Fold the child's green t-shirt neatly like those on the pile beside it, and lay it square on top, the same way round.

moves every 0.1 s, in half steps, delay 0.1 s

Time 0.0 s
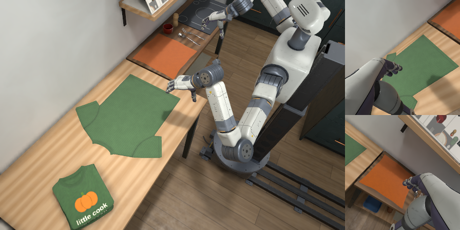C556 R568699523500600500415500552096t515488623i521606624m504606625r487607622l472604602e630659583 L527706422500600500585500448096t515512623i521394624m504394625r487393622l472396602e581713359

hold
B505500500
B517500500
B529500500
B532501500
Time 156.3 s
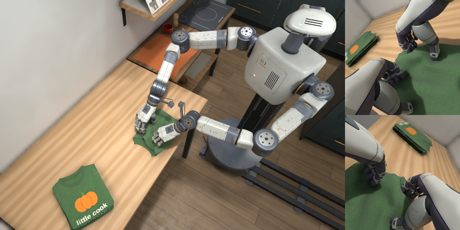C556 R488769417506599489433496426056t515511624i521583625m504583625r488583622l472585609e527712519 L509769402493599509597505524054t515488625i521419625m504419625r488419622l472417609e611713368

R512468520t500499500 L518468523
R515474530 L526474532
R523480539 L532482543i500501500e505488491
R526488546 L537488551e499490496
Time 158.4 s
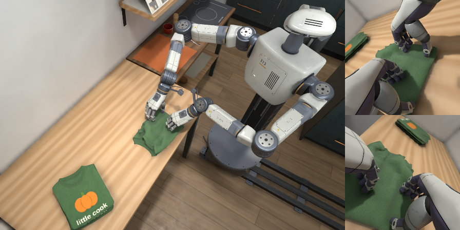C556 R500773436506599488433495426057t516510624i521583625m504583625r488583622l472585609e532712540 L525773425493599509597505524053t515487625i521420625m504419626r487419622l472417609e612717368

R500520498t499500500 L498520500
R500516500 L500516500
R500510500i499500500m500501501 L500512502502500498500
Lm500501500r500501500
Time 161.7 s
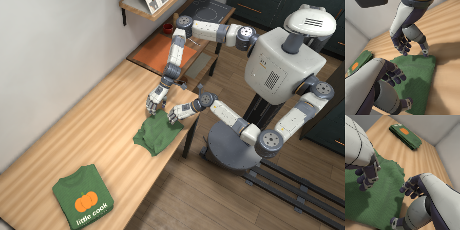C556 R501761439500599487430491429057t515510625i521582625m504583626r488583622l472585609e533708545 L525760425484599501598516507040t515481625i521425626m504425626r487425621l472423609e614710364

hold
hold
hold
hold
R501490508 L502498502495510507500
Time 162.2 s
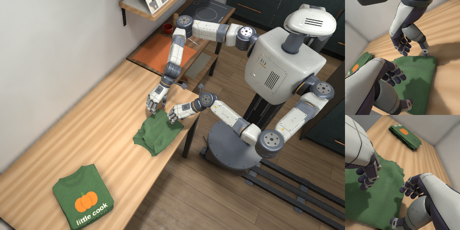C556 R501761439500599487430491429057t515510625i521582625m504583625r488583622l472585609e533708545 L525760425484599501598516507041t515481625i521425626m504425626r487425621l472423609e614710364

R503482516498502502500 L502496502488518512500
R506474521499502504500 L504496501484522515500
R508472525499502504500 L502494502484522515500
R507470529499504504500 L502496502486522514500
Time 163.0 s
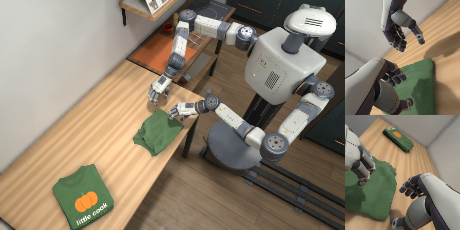C556 R503751449494599486428486432057t515510625i521582625m504583625r488583622l472585609e538703556 L525758426464593491591533475041t515481625i521425626m504425626r487425621l472423609e618709359

R513464540499504506500 L504492501484524515500e510488488
R514466544499504506500 L502492502484524515500e510486488
R516468546499504504500 L502494502486522514500
R518468546499504504500 L504492501486522514500
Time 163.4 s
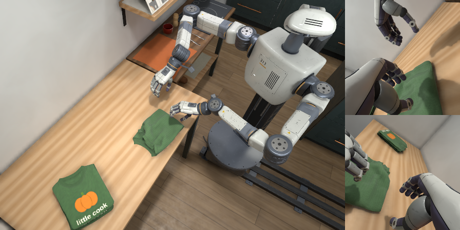C556 R505744457490598485427483434057t515510625i521582625m504583625r488583622l472585609e542701563 L526756426454588489583538458041t515481625i521425626m504425626r487425621l472423609e620708357

R518472546499504506500 L504492501486522514500
R518474546499504506500 L503492504486522514500
R518478546499504504500 L503494504486522514500
R519480543499504504500 L505494503487524516500
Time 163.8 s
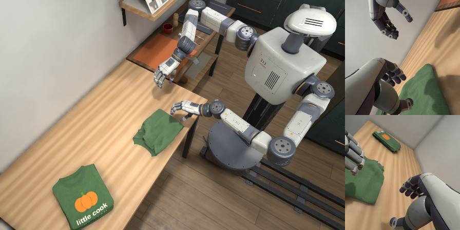C556 R509738466485598484426479436057t515510625i521582625m504583625r488583622l472585609e550698572 L526754426443581488571541442041t515481625i521425626m504425626r487425621l472423609e623707355

R519482541499504504500 L503492504487524516500
R516484538501502504500 L503492504486522514500
R514486534501502504500 L503492504484522515500
R513488530 L503494504484522515500
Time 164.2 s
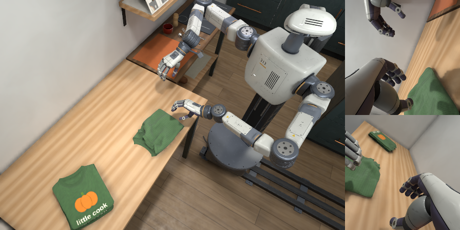C556 R513734476481597484425476438057t515510625i521582625m504583625r488583622l472585609e561695580 L526752427431572491553541426041t515481625i521425626m504425626r487425621l472423609e625707353

R512490524498502502500 L503494506486524514500
R506494513 L503494506486522514500
L503494506486522514500
L501496506486522514500
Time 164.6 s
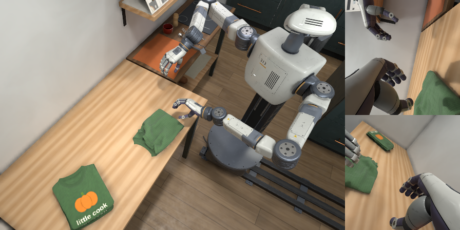C556 R515732480480597484425474439057t515510625i521582625m504583625r488583622l472585609e565694583 L527750429423563496536538415041t515481625i521425626m504425626r487425621l472423609e627707352

L501498506486524514500
L501498508486524514500
L501498508487522516500
L501498508487522516500
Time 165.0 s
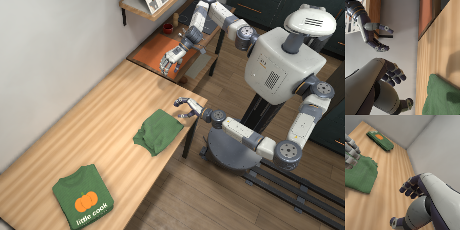C556 R515732480480597484425474439057t515510625i521582625m504583625r488583622l472585609e565694583 L527749430416555503517531407041t515481625i521425626m504425626r487425621l472423609e628709351

L501502506484524515500
L501502504484522515500
L501504506486522514500
L501504506486522514500
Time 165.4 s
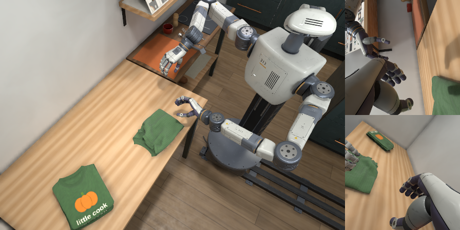C556 R515732480480597484425474439057t515510625i521582625m504583625r488583622l472585609e565694583 L527749432412547511501523403041t515481625i521425626m504425626r487425621l472423609e628709351

L499504504486524514500
L499506504486524514500
L501506504486522514500
L501504504484522515500
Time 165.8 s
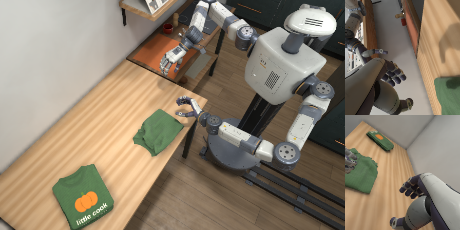C556 R515732480480597484425474439057t515510625i521582625m504583625r488583622l472585609e565694583 L527750433410538523480511403041t515481625i521425626m504425626r487425621l472423609e628712352

L498504502484522515500
L498504502486522514500
L500506502488522514500
L500504502491514510500
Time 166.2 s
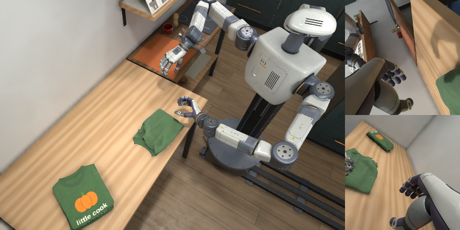C556 R515732480480597484425474439057t515510625i521582625m504583625r488583622l472585609e565694583 L527751434411532532466500406041t515481625i521425626m504425626r487425621l472423609e627713353

hold
R500500502
hold
hold
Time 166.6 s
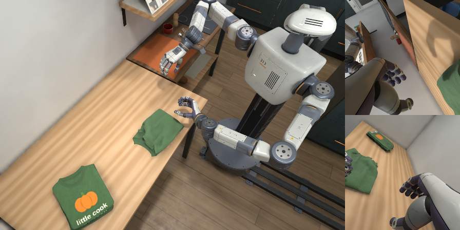C556 R515732480480597484425474439057t515510625i521582625m504583625r488583622l472585609e565694583 L527751435412530536461495408041t515481625i521425626m504425626r487425621l472423609e626714354

R500500498 L500500498
R499500496 L499500496 B500500499
R499500494 L501500494 B500500497
R500500490500498500500 L503500491500498500500 B500500496
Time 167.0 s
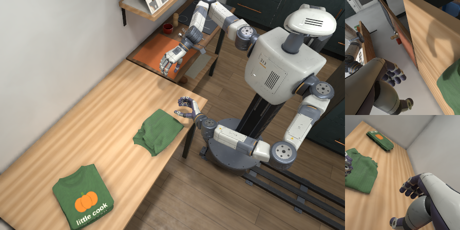C556 R515732480480597484425474440057t515510625i521582625m504583625r488583622l472585609e565694583 L527751434412530536461495408041t515481625i521425626m504425626r487425621l472423609e626714354

R500500488 L504500489 B500500494
R500500486500498500500 L504500487500496500500 B500500493
R499500484500496500500 L506500485 B500500492
R499500480500496500500 L507500483500496500500 B500500490
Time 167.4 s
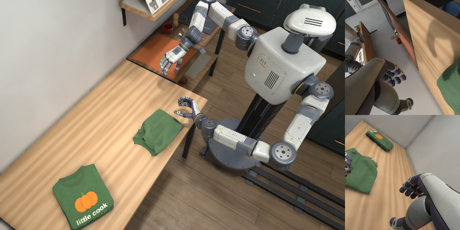C556 R514732480480597484424474440057t515510625i521582625m504583625r488583622l472585609e564694583 L527751434411530536461495408041t515481625i521425626m504425626r487425621l472423609e625714353

R500500478500496500500 L509500480500496500500 B500500489
R500500474500494500500 L509500478500494500500 B500500488
R499500472500494500500 L508500474500494500500 B500500486
R499500470500494500500 L510500472500494500500 B500500485
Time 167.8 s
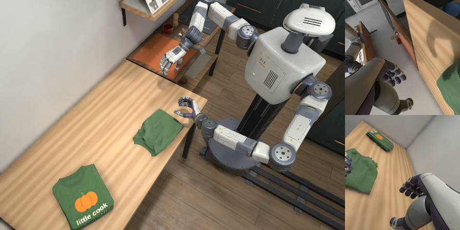C556 R514732480480597484425474440057t515510625i521582625m504583625r488583622l472585609e563696583 L527751435412530536461495408041t515481625i521425626m504425626r487425621l472423609e624713351

R501500467500494500500 L509500470500494500500 B500500484
R500500465500492500500 L511500470500494500500 B500500483
R500500464500492500500 L513500467500492500500 B500500482
R500500462500492500500 L512500465500492500500 B500500481
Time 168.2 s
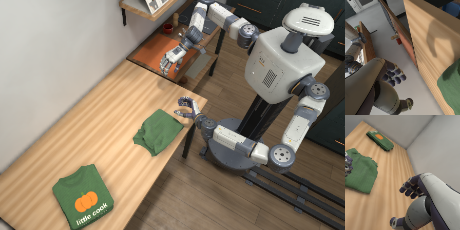C556 R515732480480597484425474439057t515510625i521582625m504583625r488583622l472585609e562697584 L527751434412530536460495408041t515481625i521425626m504425626r487425621l472423609e623713350

R499500460500492500500 L514500463500492500500 B500500480
R499500456500492500500 L514500461500492500500 B500500479
R501500455500492500500 L516500461500490500500 B500500478
R501500455500490500500e467502471 L514500461500490500500 B500500478
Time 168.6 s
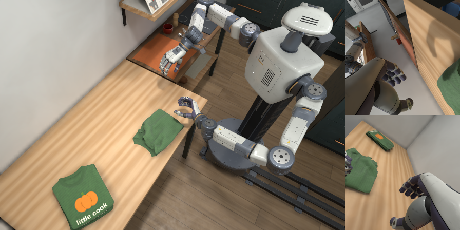C556 R514732480480597484424474440057t515510625i521582625m504583625r488583622l472585609e562699584 L527751434412530536460495408041t515481625i521425626m504425626r487425621l472423609e622713348

R500500453500490500500e464500465 L515500459500490500500 B500500477
R500500451500490500500 L515500457500490500500 B500500476
R500500449500490500500 L517500455500490500500 B500500476
R500500449500490500500 L515498455500490500500 B500500476
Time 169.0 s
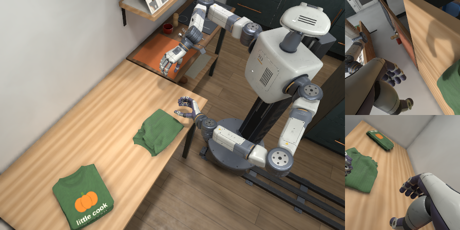C556 R515732480480597484424475440057t515510625i521582625m504583625r488583622l472585609e562699584 L527751435412530536461495408041t515481625i521425626m504425626r487425621l472423609e620712346

R500500449500490500500 L517500457500490500500 B500500475
R500500449500490500500 L517500457500490500500 B500500475
R500500449500490502500 L517500455500490500500 B500500475
R500500449500490502500 L516500453500490500500 B500500475
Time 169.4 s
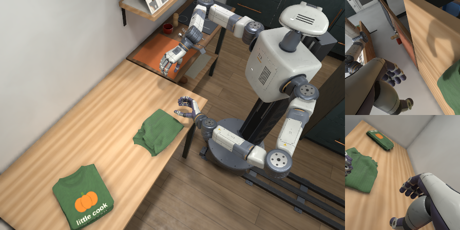C556 R514732480480597484424475440057t515510625i521582625m504583625r488583622l472585609e562701583 L527751435412530536461495408041t515481625i521425626m504425626r487425621l472423609e618711344

R502500449500490500500 L517500455500490500500 B500500475
R500500449498490500500 L517500455500490500500 B500500475
R500500449498490500500 L517500457500490500500 B500500475
R500500449500490500500 L517502455500490500500 B500500475
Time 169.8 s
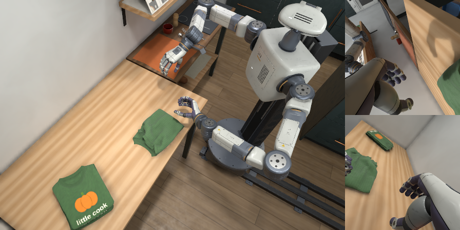C556 R514732480479597484424474440057t515510625i521582625m504583625r488583622l472585609e564702583 L527751435412530536460495408041t515481625i521425626m504425626r487425621l472423609e616711342

R502500449500490500500 L517500457500490500500 B500500476
R500500451500490500500 L515500457500490500500 B500500476
R500500451500490500500 L515500457500490500500 B500500477
R500500453500490500500 L515500459500490500500 B500500477
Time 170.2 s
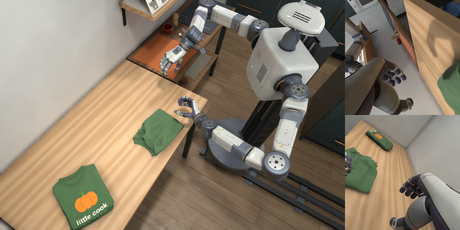C556 R514732480480597484424474440057t515510625i521582625m504583625r488583622l472585609e565703582 L527751435412530536461495408041t515481625i521425626m504425626r487425621l472423609e615710341

R501500455500490500500 L516500461500492500500 B500500478
R501500455500490500500 L514500461500492500500 B500500478
R499500458500492500500 L512500462500492500500 B500500479
R499500460500492500500 L512500463500490500500 B500500480
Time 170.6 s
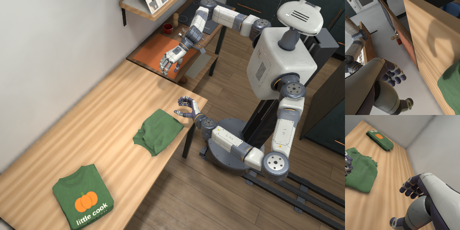C556 R515732480480597484425474440057t515510625i521582625m504583625r488583622l472585609e566703582 L527751435412530537460495408041t515481625i521425626m504425626r487425621l472423609e614710340

R500500464500492500500 L512500465500492500500 B500500482
R500500464500492500500 L513500469500492500500 B500500482
R498500466500494500500 L511500470500494500500 B500500483
R499500468500494500500 L510500472500494500500 B500500484
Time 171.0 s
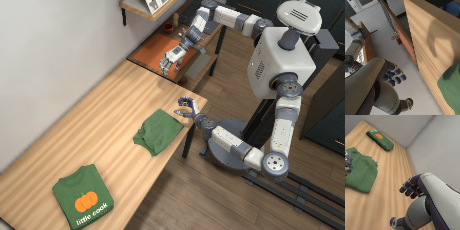C556 R515732480480597484425475440057t515510625i521582625m504583625r488583622l472585609e568703581 L527751435412530536461495408041t515481625i521425626m504425626r487425621l472423609e614709340

R499500472500494500500 L510500474500494500500 B500500486
R500500474498494500500 L508500476500494500500 B500500487
R500500476 L509500478500494500500 B500500488
R500500478500496500500 L507502481 B500500489
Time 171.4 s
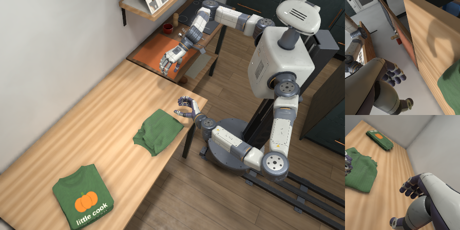C556 R514732480480597484424474440057t515510625i521582625m504583625r488583622l472585609e570704581 L527751435412530536461495408041t515481625i521425626m504425626r487425621l472423609e613709340

R501500480500496500500 L505500483500496500500 B500500491
R499498484500496500500 L504500485 B500500492
R500500486 L504500489500498500500 B500500493
R500500490500498500500 L505500491500498500500 B500500495
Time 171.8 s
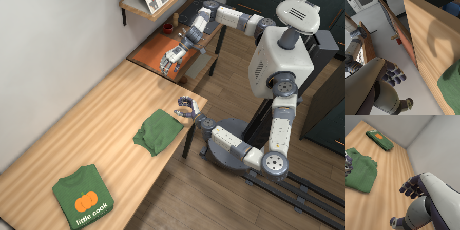C556 R514732480480597484424474440057t515510625i521582625m504583625r488583622l472585609e571703580 L527751435412530537460495408041t515481625i521425626m504425626r487425621l472423609e613708340

R501500492 L503500493 B500500496
L501500496
R500500498 L500500498
hold
hold
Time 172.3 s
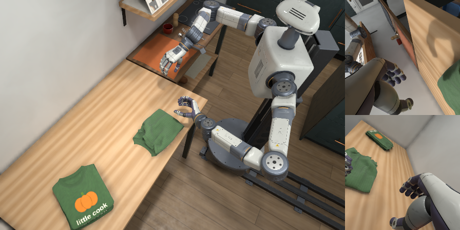C556 R515732480480597484424474440057t515510625i521582625m504583625r488583622l472585609e571703580 L527751435412530537460495408041t515481625i521425626m504425626r487425621l472423609e613708340

hold
L496508501
L492518501
L490528502
L488532502
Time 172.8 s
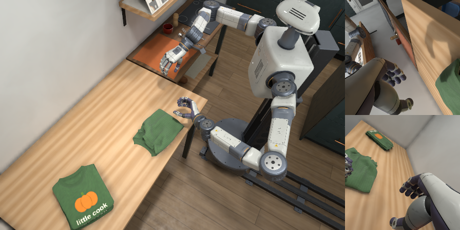C556 R515732480480597484424474440057t515510625i521582625m504583625r488583622l472585609e571704580 L525754435412530537460495408041t515481625i521425626m504425626r487425621l472423609e612710341

L488538502
L488538504
L490542504500502500500
L492540501
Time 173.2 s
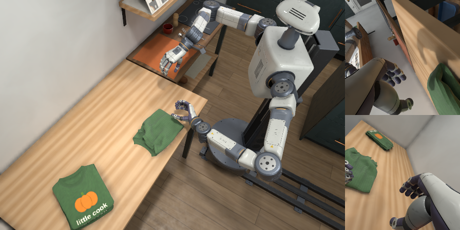C556 R515732480480597484424474440057t515510625i521582625m504583625r488583622l472585609e571704580 L523761436412530537460495409041t515481625i521425626m504425626r487425621l472423609e610715342

L494540501
L496536503
L498530502
L500524502
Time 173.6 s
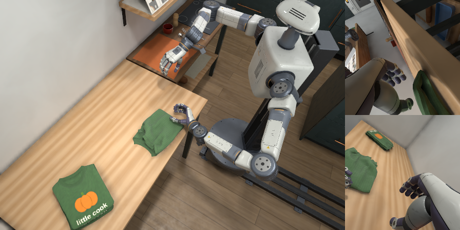C556 R515732480480597484424474440057t515510625i521582625m504583625r488583622l472585609e571704580 L522769436412530538459495409041t515481625i521425626m504425626r487425621l472423609e609720344

L500514500
L500506500
hold
hold
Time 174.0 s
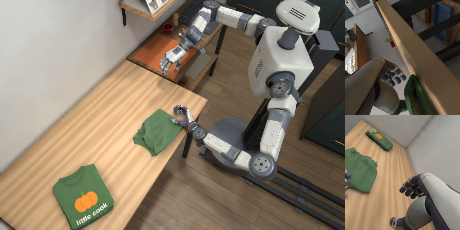C556 R515732480480597484424474440057t515510625i521582625m504583625r488583622l472585609e571704580 L522771436412530538459495409041t515481625i521425626m504425626r487425621l472423609e609723345

hold
L500504500
L500510500
L500514500
L500516500
L500514500
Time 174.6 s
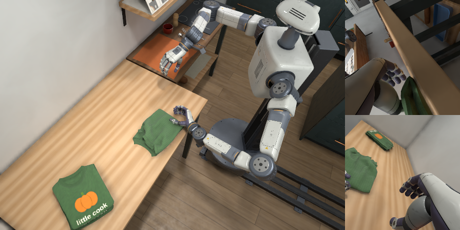C556 R515732480480597484424474440057t515510625i521582625m504583625r488583622l472585609e571704580 L522773436412530538459495409041t515481625i521425626m504425626r487425621l472423609e609724345

hold
L498504500
L500504500
L500506500
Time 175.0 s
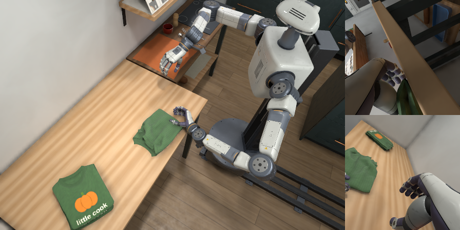C556 R515732480480597484424474440057t515510625i521582625m504583625r488583622l472585609e571704580 L522775436412530538459495409041t515481625i521425626m504425626r487425621l472423609e609725346

hold
L500504500t501501500
L500504500
L500504500
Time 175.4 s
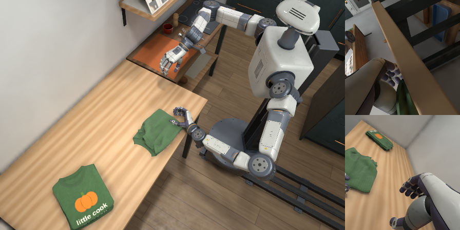C556 R515732480480597484424474440057t515510625i521582625m504583625r488583622l472585609e571704580 L522776436412530538459495409041t514481625i521425626m504425626r487425621l472423609e609726346

L500504500
L500504500t502500500
hold
hold
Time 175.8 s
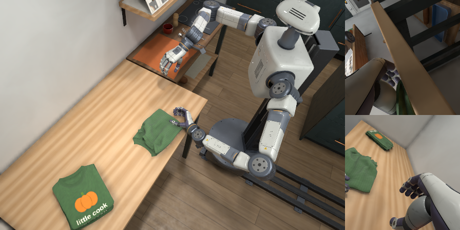C556 R515732480480597484424474440057t515510625i521582625m504583625r488583622l472585609e571704580 L522776436412530538459495409042t514482624i521425626m504425626r487425621l472423609e609726346

L500502498t501495500i500506500m500505500r500505500l500506500
hold
L497502496t501495500i500506500m500506500l500506500
Lt501495500i500506500m500506500r500504500l500505500
L497502496t502495500i500506500m500506500r500504500l500505500
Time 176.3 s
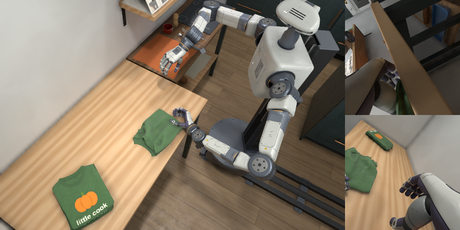C556 R515732480480597484424474440057t515510625i521582625m504583625r488583622l472585609e571704580 L522776436412530538459495409031t513477624i521432626m504432626r487430621l472430609e609726346

Lt502495500i500506500m500506500r500504500l501505500
L499500496t502494500i500507500m500506500r500504500l501505500
Lt502494500i500507500m500506500r500504500l500505500
L500500498t502494500i500507500m500506500r500504500l500505500
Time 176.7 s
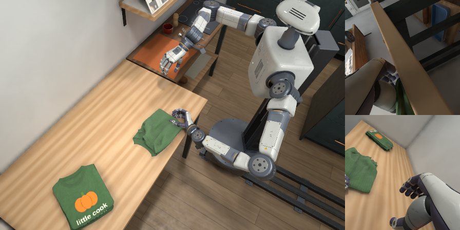C556 R515732480480597484424474440057t515510625i521582625m504583625r488583622l472585609e571704580 L522776435412530537459495409020t513473625i521439626m504438626r487435621l473436609e609726346

L498502498t502494500i500507500m500506500r500504500l500505500
Lt501493499i500507499m500506499r500504500l500505500
L498502498t502492500i500508499m500506500r500504500l500505500
Li500508498m500505499r500505500l500505500
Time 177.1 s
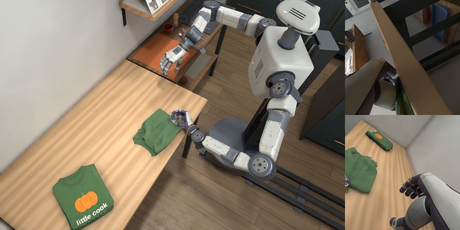C556 R515732480480597484424474440057t515510625i521582625m504583625r488583622l472585609e571704580 L521776435412530538459495409008t513469625i521446626m504446625r487440621l472442609e609726346

L497502496t502492499m500505500r500505500l500505500
Lt502490499m500505500r500505500l500505500
Li500502499r500505500l500505500
L500504498t503485495i499508497m500503498r500508500
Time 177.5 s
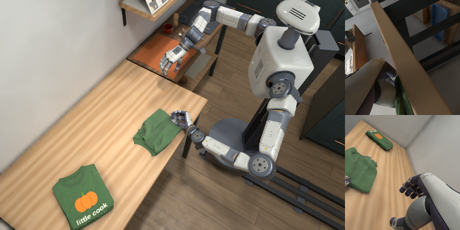C556 R515732480480597484424474440057t515510625i521582625m504583625r488583622l472585609e571704580 L521776435412530538459495409001t513465626i521448626m504451626r487446621l472449609e609726346

Lt505473490i499515494m501507496
Lt506465484i498521491m501509494
Li497520491
L499506496m501510495
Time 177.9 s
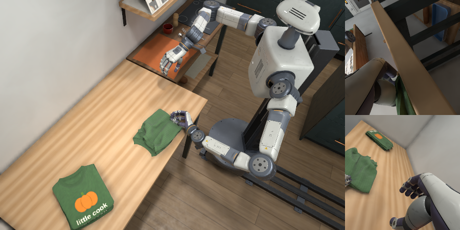C556 R515732481480597484424474440057t515510625i521582625m504583625r488583622l472585609e571704580 L521776435412529538459495409000t513463625i522450626m503450626r487453621l472451609e609726346

hold
hold
hold
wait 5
L500492498
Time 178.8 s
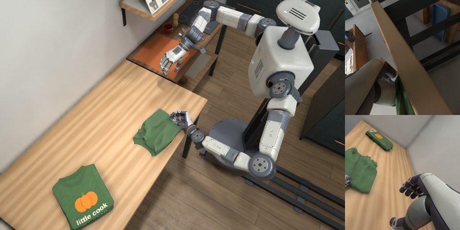C556 R515732480480597484424474440057t515510625i521582625m504583625r488583622l472585609e571704580 L521776435412529538459495409000t513463625i522450626m504450626r487453621l472451609e609726346

L499482496
L497470496t505469486i497517492
L497464496t504477492i498513495m500508497
L497458496t503481494i498511496m500506497
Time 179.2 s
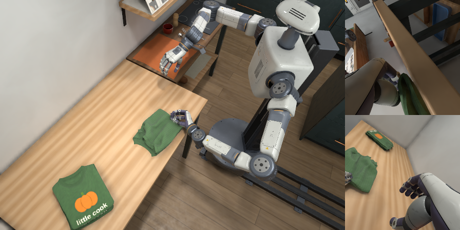C556 R515732480480597484424474440057t515510625i521582625m504583625r488583622l472585609e571704580 L521771434412530538459495409000t513463625i523450626m504450626r487453621l472451609e609722344

L495456495
L495460493m501506497
L493462495
L495466493500500498500
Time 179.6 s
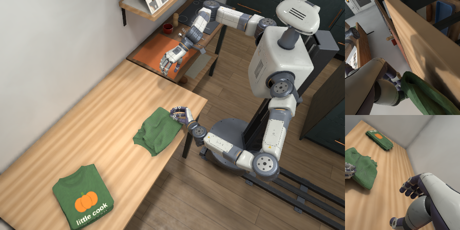C556 R515732480480597484424474440057t515510625i521582625m504583625r488583622l472585609e571704580 L520764433412530538459495409000t513464626i522451625m504451626r487453621l472451609e609718343

L495472495
L497484496
hold
hold
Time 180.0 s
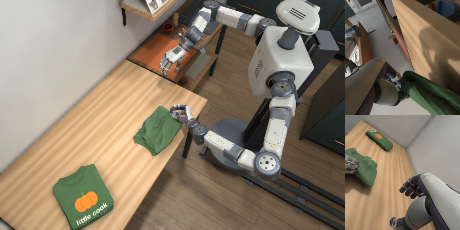C556 R515732480480597484424474440057t515510625i521582625m504583625r488583622l472585609e571704580 L519759432412531538459495409000t513464626i522451625m504451626r487453621l472451609e609714342

hold
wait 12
L498490498
L495478495
L492468491
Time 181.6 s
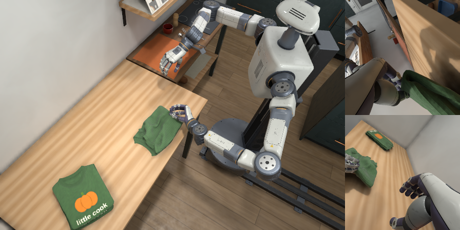C556 R515732480480597484424474440057t515510625i521582625m504583625r488583622l472585609e571704580 L519758432412530538459495409000t513464626i522451625m504451626r487453621l472451609e609714342

L492462487
L489458486
L487456484
L485454482
